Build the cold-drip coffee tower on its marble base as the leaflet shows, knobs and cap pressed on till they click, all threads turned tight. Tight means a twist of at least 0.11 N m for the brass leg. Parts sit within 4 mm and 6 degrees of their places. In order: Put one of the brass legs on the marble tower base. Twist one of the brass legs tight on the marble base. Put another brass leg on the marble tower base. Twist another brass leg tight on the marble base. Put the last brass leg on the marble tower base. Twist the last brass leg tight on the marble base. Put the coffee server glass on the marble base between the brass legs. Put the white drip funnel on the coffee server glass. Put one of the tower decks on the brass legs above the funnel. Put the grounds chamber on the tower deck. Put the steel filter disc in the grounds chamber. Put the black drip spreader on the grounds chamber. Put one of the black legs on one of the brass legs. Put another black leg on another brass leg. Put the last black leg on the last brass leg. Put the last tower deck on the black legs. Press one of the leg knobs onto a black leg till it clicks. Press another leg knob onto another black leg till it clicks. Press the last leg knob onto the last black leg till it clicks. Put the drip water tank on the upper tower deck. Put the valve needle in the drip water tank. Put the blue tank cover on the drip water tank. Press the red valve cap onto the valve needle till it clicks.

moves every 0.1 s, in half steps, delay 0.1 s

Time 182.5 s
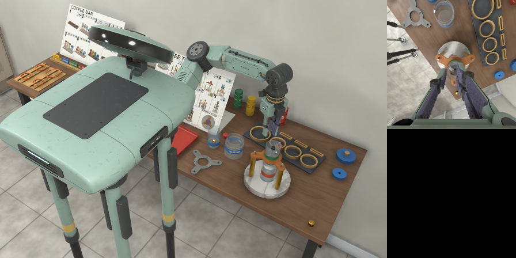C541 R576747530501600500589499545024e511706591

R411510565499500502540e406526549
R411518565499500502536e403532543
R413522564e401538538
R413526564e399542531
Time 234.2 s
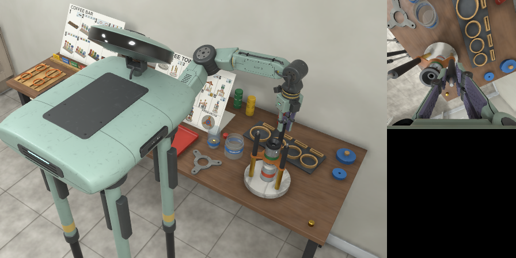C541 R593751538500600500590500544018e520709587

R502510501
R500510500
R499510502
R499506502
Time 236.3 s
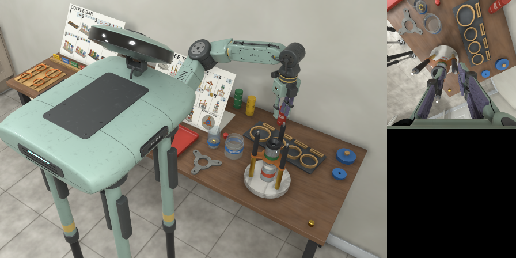C541 R587735542501600500591500542030e514702587

R415526552499514502500e419528553
R414532549499514502500e418534549
R414536549499514502500e418540544
R416538550499516502500e415546539
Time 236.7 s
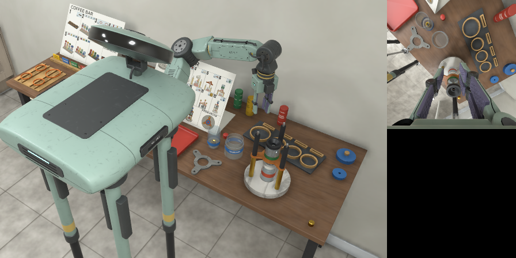C541 R569740553501600500594499533034e496707598

R415540552499518502500e411544531
R413540551499518502500e392524519
R416538550499516502500e389516509
R414538549501516503500e382510498
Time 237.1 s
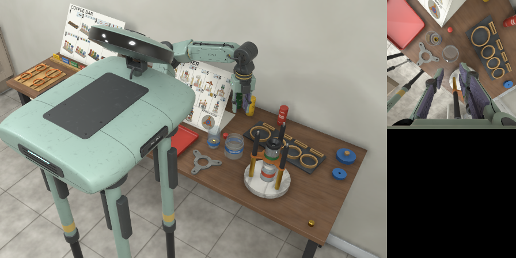C541 R551748564501600499598499521034e475715605

R413538551501516503500e387518492
R416538550499514502500e382514481
R418536549500512500500e388518475
R424532544500512500500e398508466
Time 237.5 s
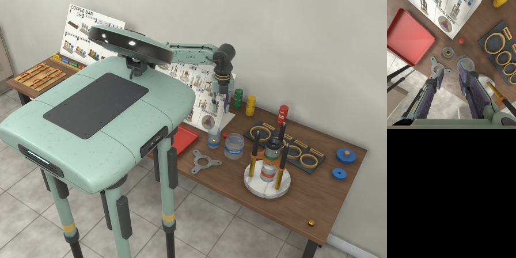C541 R530757576501600499600499509034e444719602

R432530538499510502500e414510467
R445524532501506503500e439516475
R465516522e459514484
R478510514500502500500e473500485
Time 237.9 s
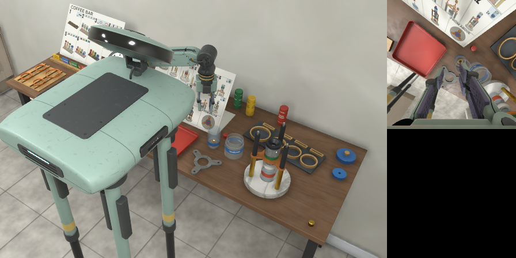C541 R517763584501600500600499503034e429722596

R490504505
hold
hold
hold
B503505500
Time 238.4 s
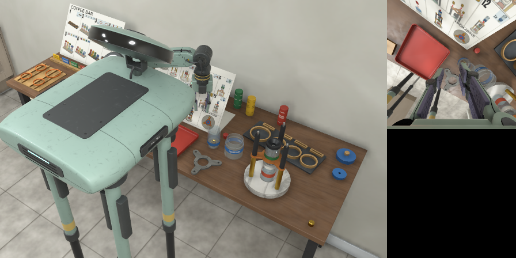C541 R515764585501600499600499502034e427722595

B507515500
B512524501
R497502503500500500500 B515530501
B516532501
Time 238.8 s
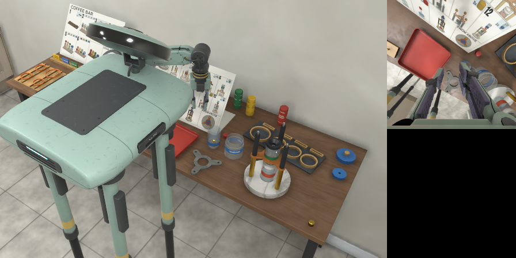C541 R512764590501600500600499502034e424722600

B515531501
B512524501
B508515500
hold
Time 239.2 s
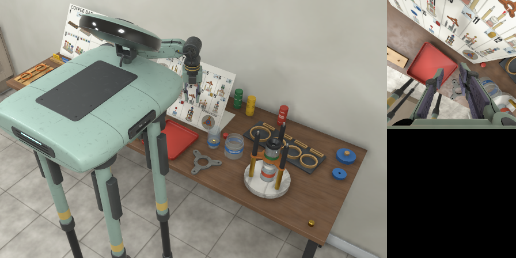C541 R504764603501600500600499502034e416722613

hold
hold
hold
hold
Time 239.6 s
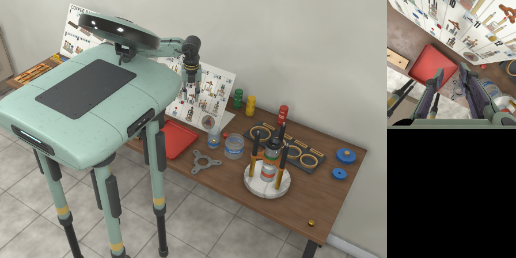C541 R504764603500600500600500502034e416722614

hold
R490502505
R477504513e473508487
R455508527e447496463
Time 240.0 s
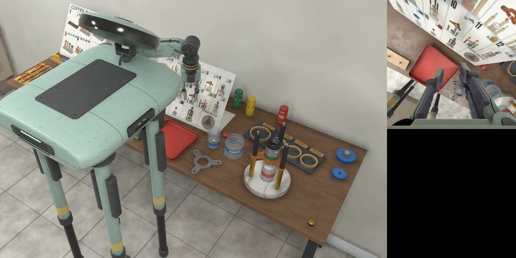C541 R502764605500600500600500502034e413723612

R435510537e432500450
R420512545e422502436
R414514549e425500428
R410514554e432512433
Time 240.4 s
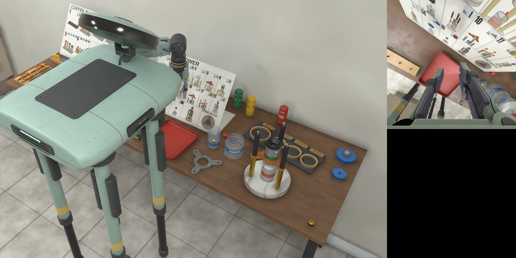C541 R486767614501600499600499502034e398723599

R413514553e443510437
R414514555e451500437
R415514558e464506450
R420514562e474518466
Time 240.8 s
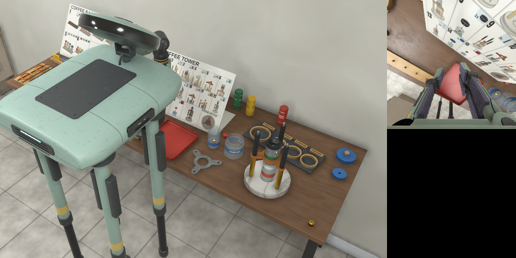C541 R467770626501600499600499502034e387725587

R424516569e480526478
R431516574e490524492
R437516582e499516504
R444518587e506514515
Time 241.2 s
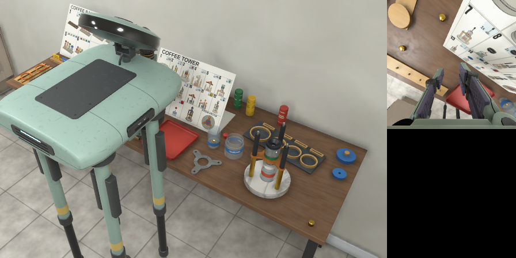C541 R451773642501600499600499502034e384730584

R452516592e516510528
R462516595e520508534
R470516595e528508543
R478516602e537508553
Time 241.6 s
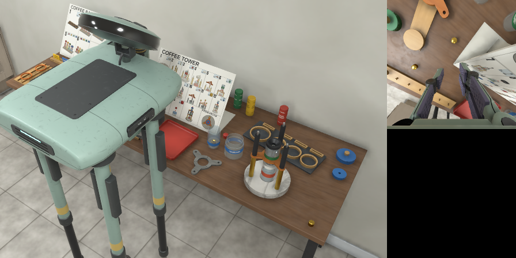C541 R443777659501600499600499502034e387732589

R487516603e546502558
R491516602
R494518606
R497526604
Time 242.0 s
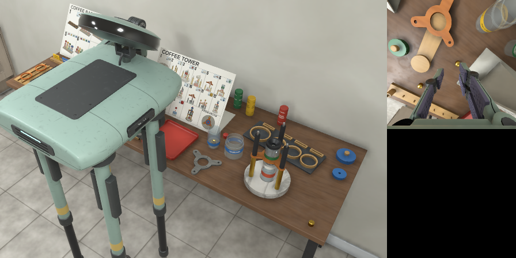C541 R439781684501600498600499502034e400734604

R497532602
R498542594
R500552582e574516550
R502554558
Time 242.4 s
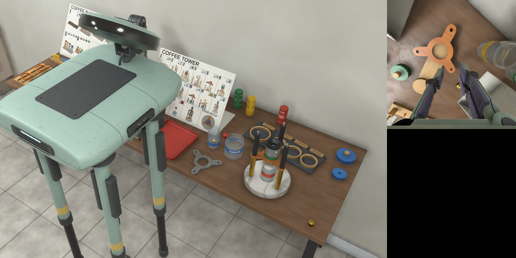C541 R437790703501600498600499502034e416738617

R502550537
R504538518
R504526508
R503514503
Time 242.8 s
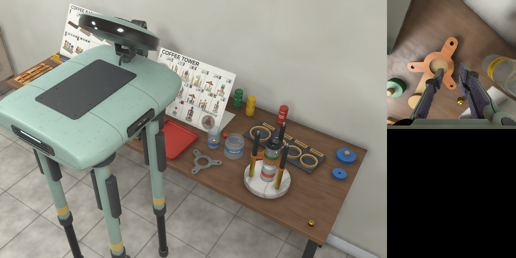C541 R437798708501600499600500502034e421741620

R504508501
R502504501
hold
hold
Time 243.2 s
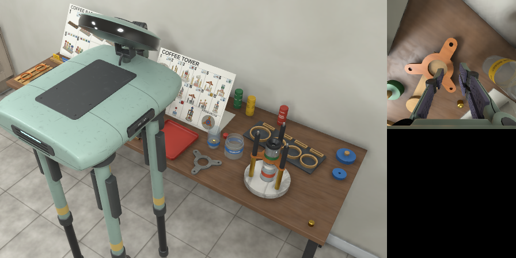C541 R437799708500600500600500502034e421743620

R502500501
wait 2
R498512499
R494524498
R494528498
R498522499500500500475
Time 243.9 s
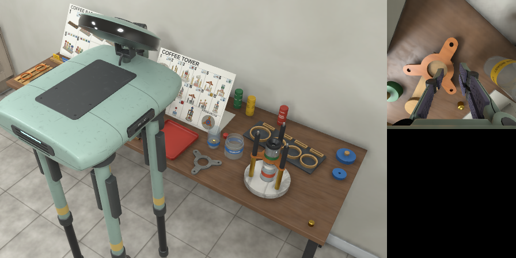C541 R437803708500600500600500502034e420745620

R501514498
R500508500
hold
R500502500
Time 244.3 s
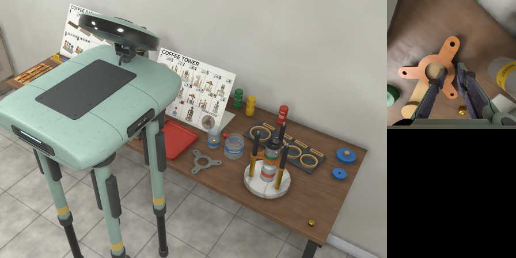C541 R437805708500600500600500502022e420746620

hold
hold
hold
hold
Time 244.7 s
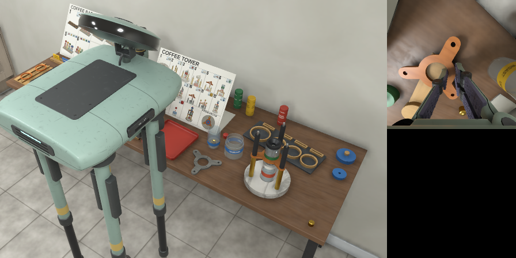C541 R437805708500600500600500502015e420746620

R500486500
R500472500
R500464500
R500466500
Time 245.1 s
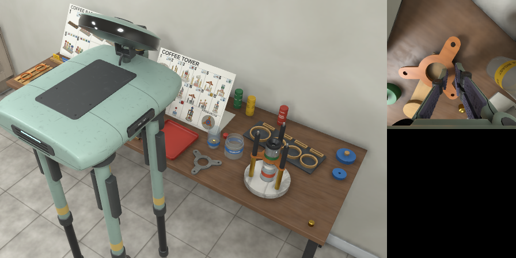C541 R437802708501600500600499502015e420744620

R500478500
hold
hold
R501484498e500482500
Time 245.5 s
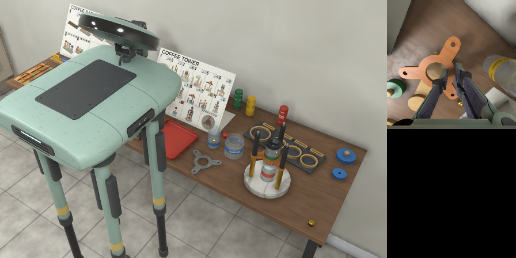C541 R437798708500600500600500502015e420743620

R500464494
R499432489
R501404484
R506376475
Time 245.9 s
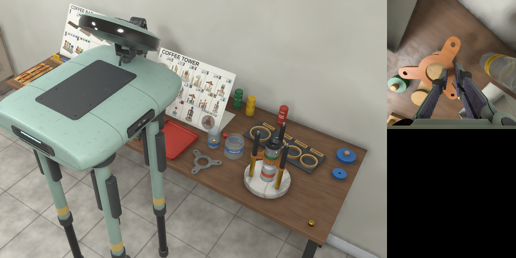C541 R437787707500600500600500502015e419735618

R513360467e498428487
R523360455e496424482
R535368440e489432475
R553384423e482442471
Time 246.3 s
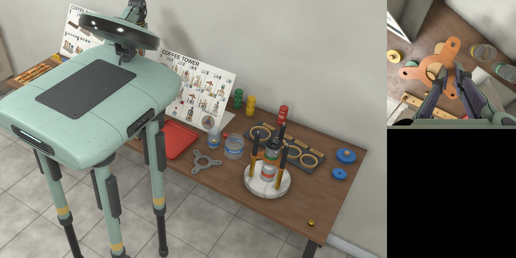C541 R440762700500600500600500502015e417724615

R568402411e479450468
R580426400e477460467
R591446391496502499500e482470473
R596468389e486480478
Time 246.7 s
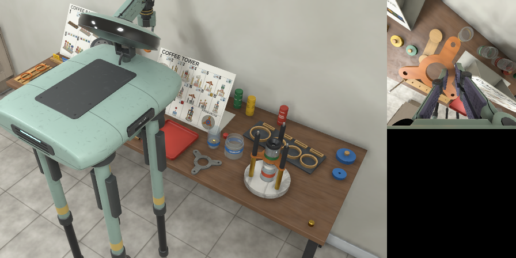C541 R456739679500600501600500502015e411711606

R600480386496502499500e492482485
R602486384e499482489
R601488388498502499500e510478495
R604490385e519474500
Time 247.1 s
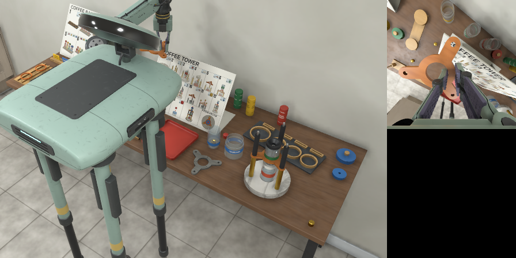C541 R474735657500600500600500501015e410708604

R604490385497502497500e528472503
R604490385497502497500e539466505
R604490385e552480522
R604488385498502499500e564488534
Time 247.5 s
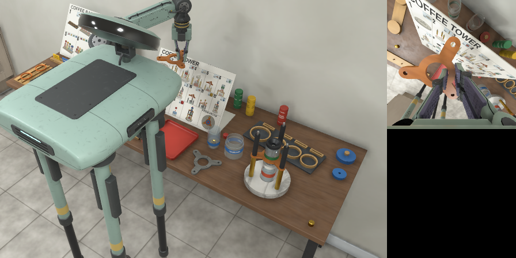C541 R498733630500600500600500499015e419700605

R603488387e580500544
R601488386496502499500e594496540
R604490385497504497500e608496536
R605488383499504497500e625500536
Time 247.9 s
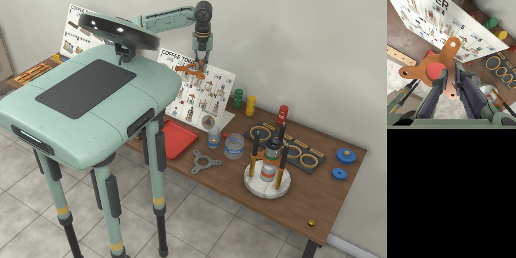C541 R520730606499600500600501498015e439699613

R603490387e638504529
R603490389e638494509
R601490386498502499500e645496496
R601488386e652506486
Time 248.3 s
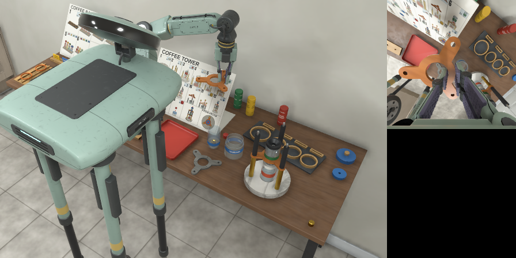C541 R542728581499600500600501496015e469698615

R601488386499502497500e648502467
R604490385499502497500e646504450
R605490383499502497500e640504435
R605496383499502497500e626496420
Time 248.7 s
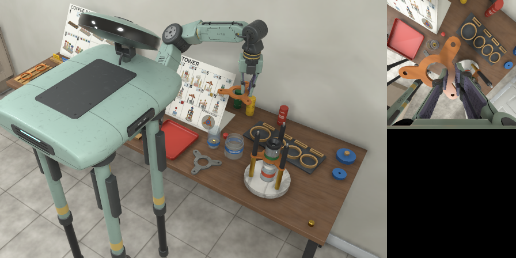C541 R563725557499600500600501494015e501698605

R601502386e608490410
R594514395e593498413
R587528405e580508419
R566544429499502497500
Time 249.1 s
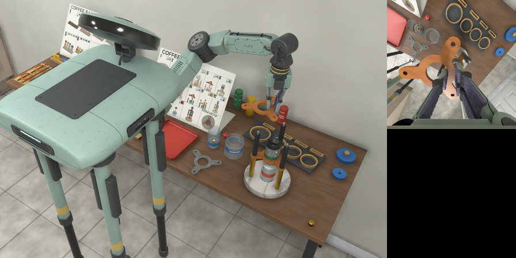C541 R582725536499600500600501494015e517697590

R542550455
R522544478
R511532491
R505520497
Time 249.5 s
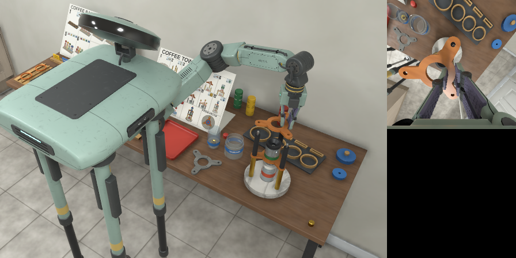C541 R592736525500600499600500493015e527702582

R502510501
R500504500
hold
hold
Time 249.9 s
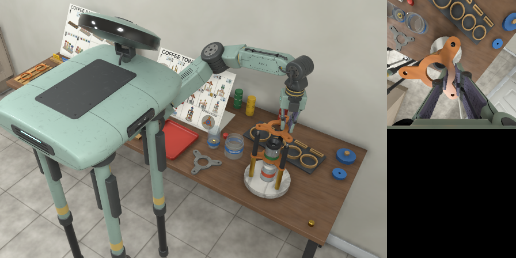C541 R592738525500600499600500493015e527703583

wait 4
R498502499
R497504497
R497508497
R497510497
R498510499e497496501
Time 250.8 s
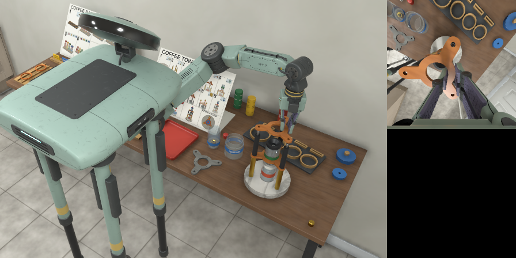C541 R592738524500600499600500493015e528703583

R500510500
R500508500
R500510500
R500510500
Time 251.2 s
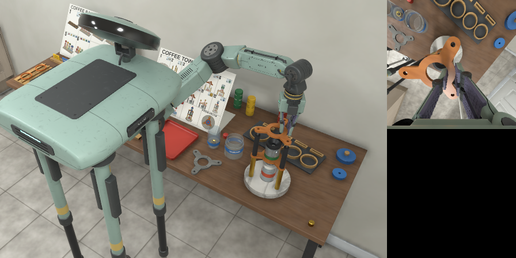C541 R591741524500600499600500493015e527703584

R500510500
R500510500
R500510500
R500510500
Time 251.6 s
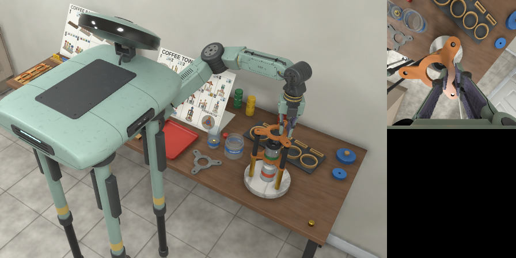C541 R591743524500600499600500493015e528704584

R500510500
R500508500
R500508500
R500506500
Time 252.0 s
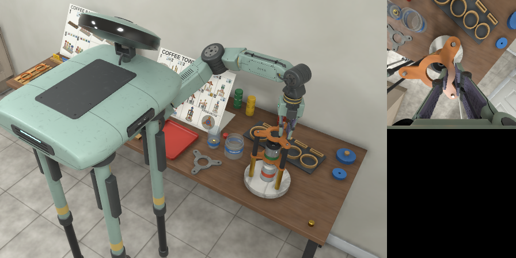C541 R591745524500600499600500493015e528705585

hold
hold
R500500500500500500512
hold
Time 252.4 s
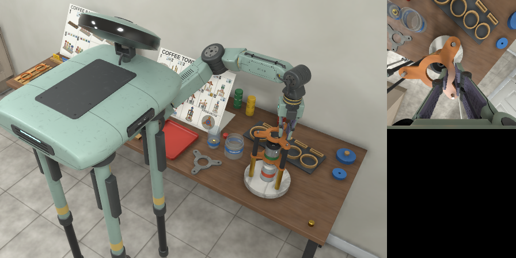C541 R591746524500600499600500493015e528706585

hold
hold
R500498500
R500488500
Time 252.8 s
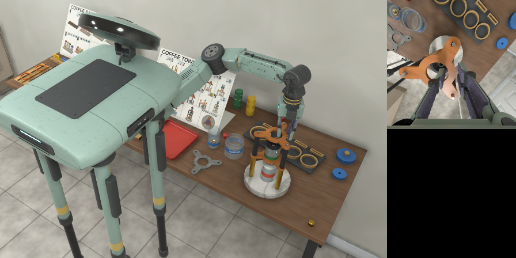C541 R591746524500600499600500493027e528706585

R499472502
R492456506e487476496
R478448514500500500513
R452456530e470492532
